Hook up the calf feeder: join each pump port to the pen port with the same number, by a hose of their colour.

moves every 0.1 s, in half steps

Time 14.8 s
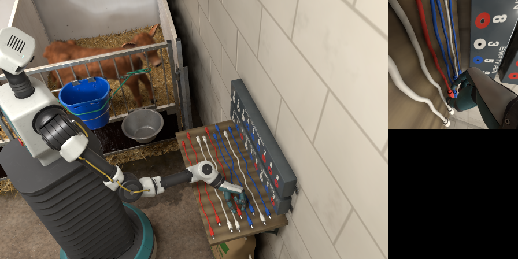C548 R533833436520570431596500527010t515529625i515565625m506543575r490540566l478539560e426788438

R494506500t501506500i500497501
R494508498t501506500
R496506498t502507500i500495500
Rt501506500i501493500
R498504498498500502500t501506499i501492499
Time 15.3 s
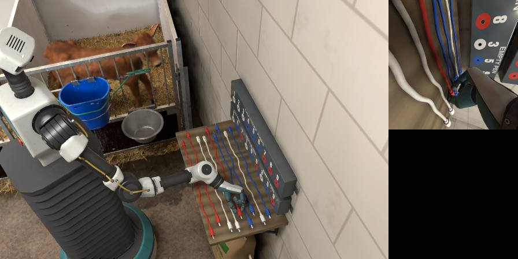C548 R533833436520569431596499528002t514535625i515562627m506543575r490540566l478539560e425789438

Rt501507498i501492498m500500499
R496504498500500502500t502519492i503480492m500500497r500501498l501500498
Rt504530486i506470485r500500497
Rt504533484i507466482m500500497r500500497l501500497
Ri507465482m500500497r500500497
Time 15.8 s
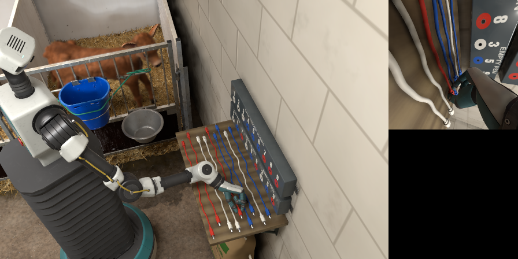C548 R534833436520569431596500528000t514538624i515561626m506544571r490540563l479539557e425789438

Ri507466483m500500497r500500497l500500498
Rt505532484m500500497r500500497l500500498
Rm500500497r500500497l500500498
hold
R494496498500498502500m500500497r500501497l500501498
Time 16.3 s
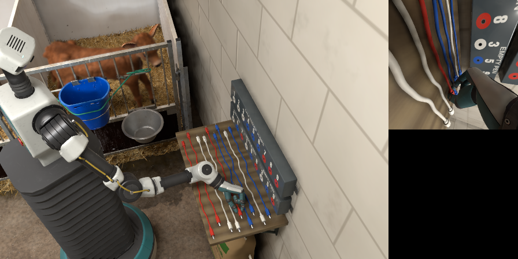C548 R533833436520569431596500528000t514538624i515561626m506544567r490540559l479540554e425789438

R494480494500490502500
R496462494500482504500m500500497l500501498
R498444498498472504500t503525489i505472487m500500497r499501498l500501498
R496440504498466504500t503517494i504480493
R496442508498462504500t502514495i502482493m500501498r500501499l500501499
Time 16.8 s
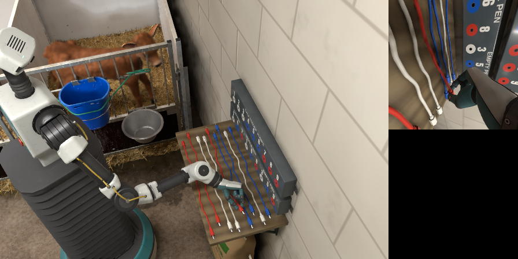C548 R533823436532569435588503547000t514537624i517561626m507544563r490541556l478541551e423787427

R500446508498460504500t503516494i502480492r500502500
R502450508498460506500m500501500
R504452508496460506500t503518494i503481493
R503452510496460508500t502516495i502483494
R503454510496460508500t503520493i503480492
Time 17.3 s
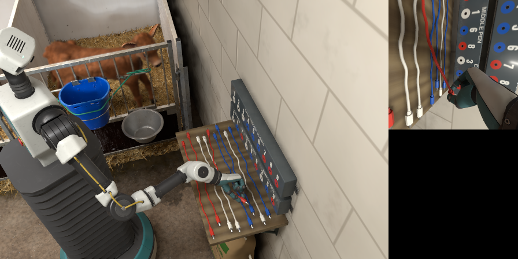C548 R535812438549569448566509574001t515536625i516560626m507545562r490543556l478542551e424778411

R505452510495460510500t502518493i503482493
R508454508495462510500t503521491i503478491
R508454508495462512500t503524490i503475489
R507454510495460510500t504527488i504472487
R509452513495460510500t503523491i501475489
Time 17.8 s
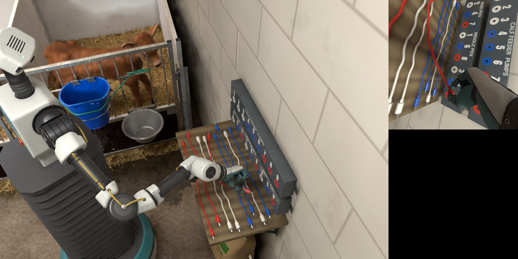C548 R538801441559572463536517592000t514537624i517560626m507545562r490543556l478542551e430763401

R511450513495460510500t504522492i501476490r500500499
R511448513498460508500t504523490i503475489
R511446513500460506500t504520492i500478491
R509446513500460504500t505516494i497481492
R513446513500460500500t507520493i501478491
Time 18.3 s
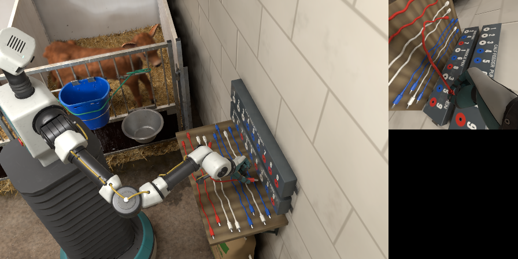C548 R541790444564574481506520598001t514537624i517560626m507545562r490543555l478542551e437752400

R515450513502460498500t506516495i502483494
R521458511504462498500t503516494
R526472507504468498500i498482493
R526488505502476500500i500483494
R522498501500484500500
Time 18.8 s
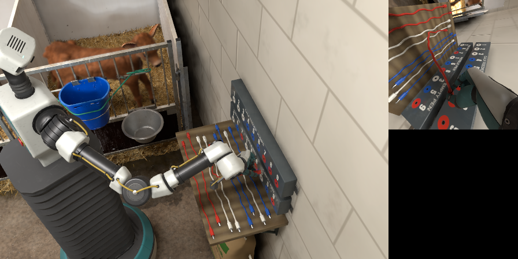C548 R548782447568574504476518595001t517537624i515561626m507545562r490543555l478542551e445752411

R512502501500492500500
hold
R496498500500500500500
hold
Rt500516495i503483494
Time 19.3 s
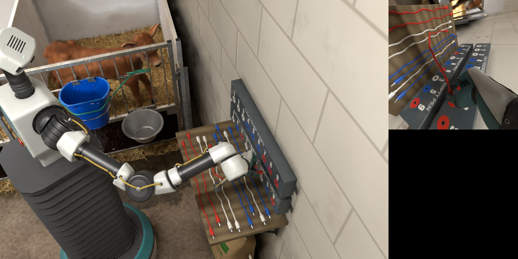C548 R549783447568574505473518595001t518537624i515561626m507545562r490543555l478542551e447752416

hold
hold
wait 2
R494494500
hold
hold
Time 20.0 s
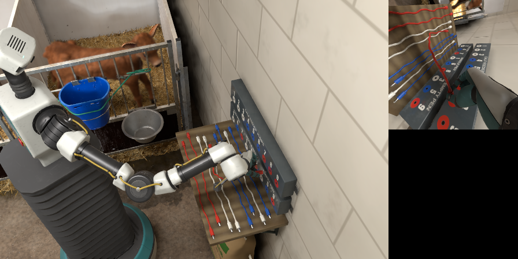C548 R549783447568574505474518595001t517537625i515561626m507545562r490543555l478542551e447752415

Rt499516494
hold
hold
hold
R500496502490492497500
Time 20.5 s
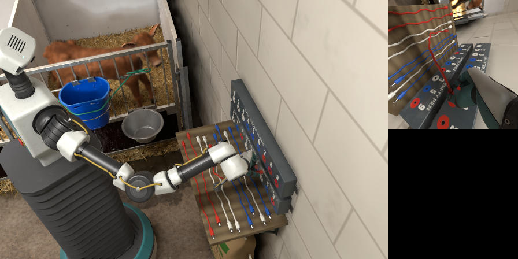C548 R549783447568574505474518595001t516537625i515561626m507545562r490543555l478542551e447752415

R506498500480484495500
R508500502476480495500
R508500502476482495500
R508498502484488495500
R508496502
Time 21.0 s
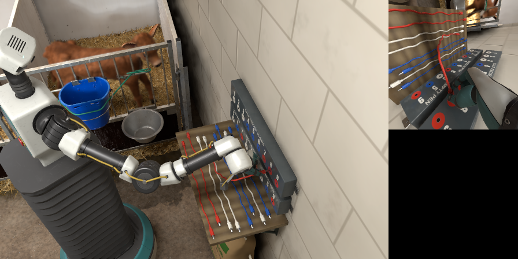C548 R552783447570571503462534586001t516537625i515561626m507545562r490543555l478542551e452752426

R506496502498500500500
R502494502
hold
hold
Rt499515494i503482493
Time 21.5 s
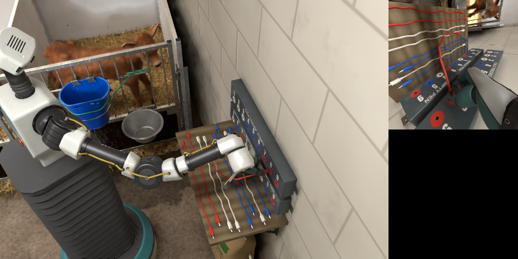C548 R554783447570571502462535586001t516537625i515561626m507545562r490543555l478542551e453751429

hold
hold
hold
R502496502
R506498502
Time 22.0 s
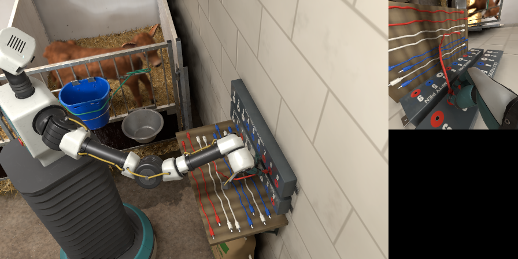C548 R554783447570571502462535586001t516536624i515560626m507545562r490543555l478542551e453751429

R508496504t499518494i504481493
R510496507t499521492i504478491
R512496509t499524490i504475489
R514496509t500527488i504472487
Rt501530486i506469485
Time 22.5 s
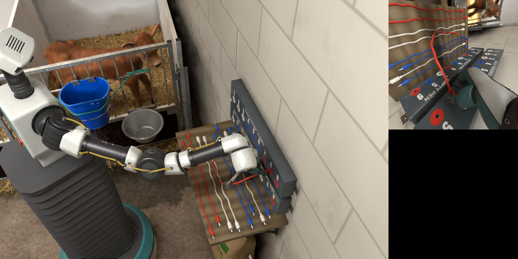C548 R556783447570572502462535586001t516537624i515560626m507545562r490543555l478542551e456747435

Rt501532485i507466483
hold
hold
hold
Rt500530486i506467484
R502498506t500515494i503483494
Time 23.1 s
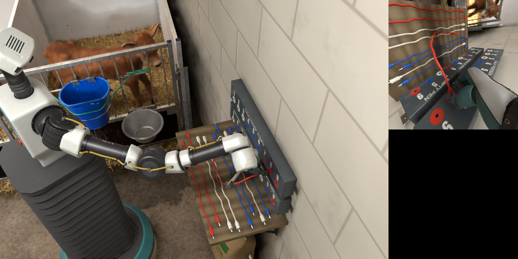C548 R556783447570572502462535586000t516538624i516561626m507545562r490543555l478542551e456746435

R500496506t500499500i499500500
Rt500498500i499502500
R500496502t499496500i499504500
R490498497500508498500
R476498497500516496500
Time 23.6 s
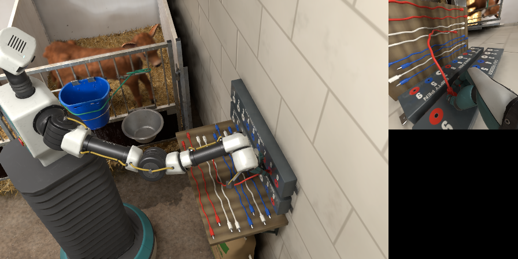C548 R557783448570571501464535586007t516533624i515565626m507545562r490543555l478542551e455748433

R468498496500518496500t500498500m500500502r500499501l500499501
R468496500502516496500t499498500i500499500r500499502
R478496501502510498500m500499507r500499505l501498505
Rm500497506r500499504l501499504
Ri500499499m500499506r500499506l501499506
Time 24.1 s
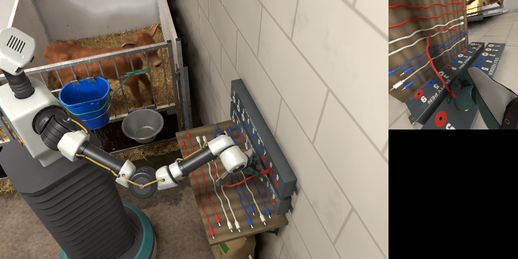C548 R551783447571570493474535590008t515531624i515564626m507543569r490541560l478540555e448755421

Rt500505500i501493499m500500506r500499506l500499505
hold
R496496502
Rt500505499i500496499m499500500l501500500
Rt499500500i500501500
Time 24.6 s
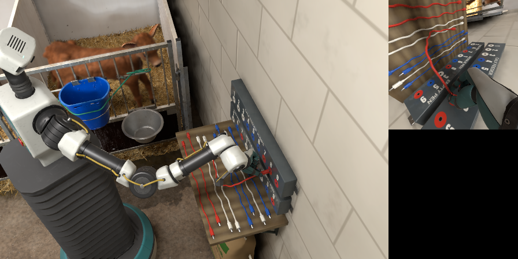C548 R552784447571570493474535590000t515537624i516557625m506543574r490540566l479539559e448755422

R498496502t500507498i501493498m500500499r500500499l501500499
R502496502t501515495i502486495m500500497r500500497l500500497
R504494504t503522491i504479491
R506494504m500500497r500500497l501500497
R510494507i504479491m500500497r500500497l501501498
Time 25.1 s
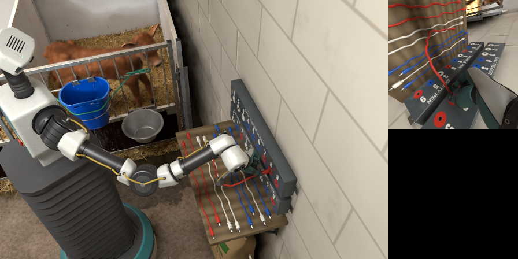C548 R552783447571570493474535590000t515538624i516555624m506543571r490540562l479539556e449755423

R516496509t502522491m500500497l501501498
R518496509m500500497r500500497l500500498
R521498511t501519493i503483493m500500497l500500498
R523498511t500514495i502488495m500500497r500501498
R525496513t499508498i501494498m500501498l500501499
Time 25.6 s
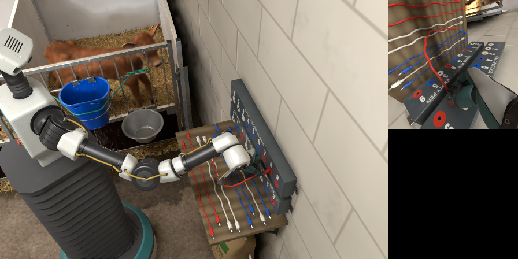C548 R553783448570571493474535590000t519538624i517554624m506544566r491541559l479540553e452754429

R527496511t497506498i500496499m500500501r499501501l500501501
R527498511m500500502r499500502l500500502
R528498509
Rm500500502r500500502l500499502
hold
hold
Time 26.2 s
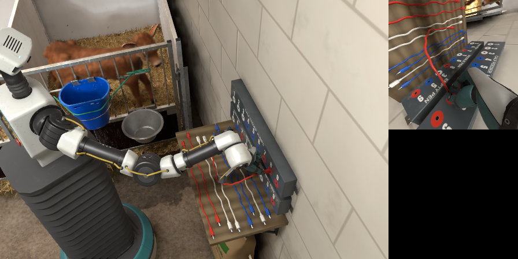C548 R554783449570571493473535590000t518537624i517553624m506544569r490541561l478540556e453752432

R516500505t497505498i499498499m500500501r500500501
R510498505t497500499i499503500m500500502r500500502l501500502
R504498502t497494500i498509501m500500502l501499502
R496494502t497492501i498511502m500500502r500500502l501499503
R484478505t497492501i498513502m500500502r500500502l500500502
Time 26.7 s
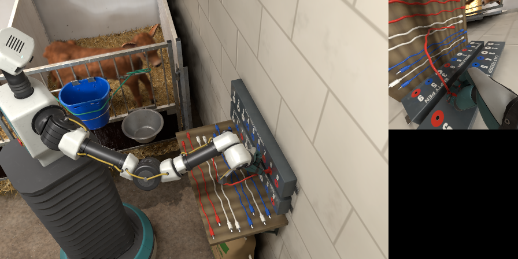C548 R554783449571570494474535590003t516532624i516558624m506544571r490541564l479539558e452754428

R470466508500502498500i498511502m500500502r500500502
R460464504502506502500t499499500i499503500m500500502
R456476500504512504500i500499500r500499501
R454490504509520511500m500500501
R453504514513526515500
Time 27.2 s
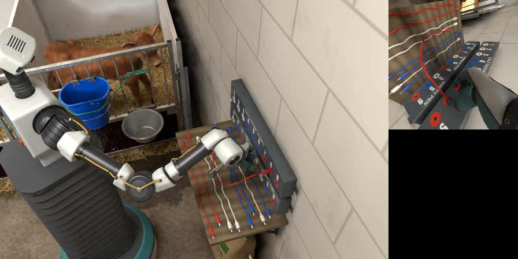C548 R546778449568572490481532593011t514529624i515566625m506544574r490540566l478539559e446755415

R457514524515528517500t501500500i500499500
R462518528517530517500
R468520530519532517500
R472520533519532517500
R472520533519532517500
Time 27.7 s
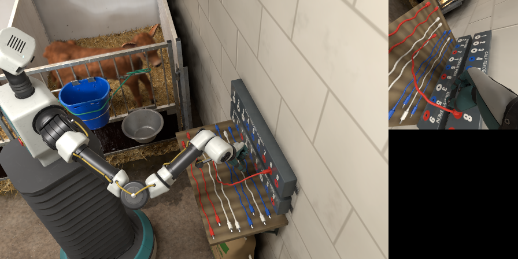C548 R537783456553583485503516599011t515529624i515565625m506544574r490540566l478539559e442757410

R474520533521532515500
R476520531521532515500
R478522531521532515500
R478520531521530515500
R478522533521530515500
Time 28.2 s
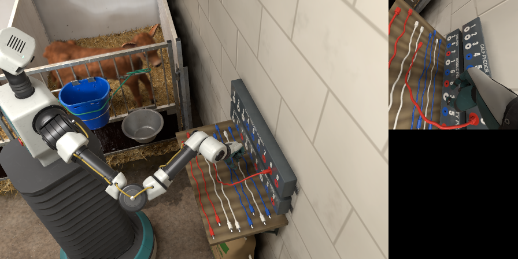C548 R531789464537592489529500596011t515529624i515565625m506544574r490540566l478539559e439761410

R478522531521530515500
R478522531521530517500
R480520531523530517500
R480522531523530517500
R480522529523530515500
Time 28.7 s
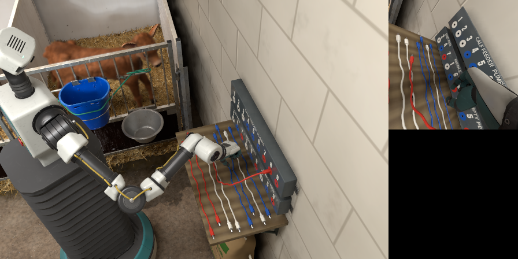C548 R526796472522598499553489584011t515529624i515565625m506544574r490540566l478539559e436767412

R480522529523528515500
R480522529523528517500
R478522529525528517500
R481522527525528517500
R479522527525526517500
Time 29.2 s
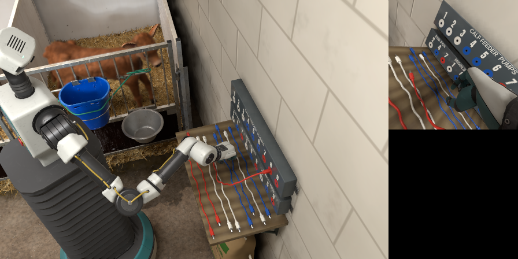C548 R521802479509598516574483565011t515529624i515565625m506544574r490540566l478539559e432773413

R481522527525526517500
R481522527525526517500
R481522527525526517500
R481522527525526519500
R481524527525524519500
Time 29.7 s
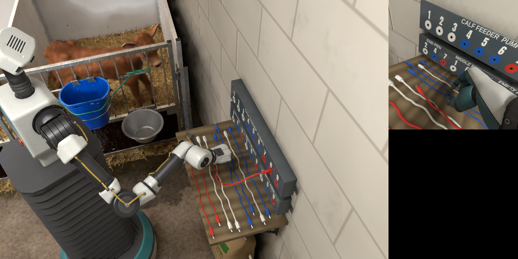C548 R516808486499593536589484542011t515529624i515565625m506544574r490540566l478539559e427779415

R481524527527524519500
R478526529527524519500
R478528529527524519500
R476532533527522519500
R474532539525522519500
